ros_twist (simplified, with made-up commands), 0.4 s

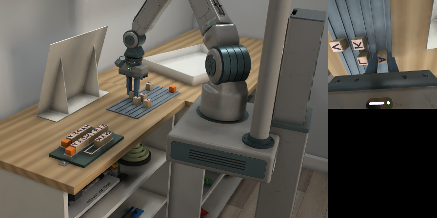R 475 -256 833, 0 0 -100, 98 -20 0, 21. Base. Camera -176 1294 1505, 29 -87 -40, -94 -34 5

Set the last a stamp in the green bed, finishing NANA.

twist: {linear: {x: -0.002, y: 0.003, z: 0.053}, angular: {x: 0.00, y: 0.00, z: 0.00}}
gripper: {position: 0.013}
cmd_vel: {linear: {x: 0.000, y: 0.000}, angular: {z: 0.000}}
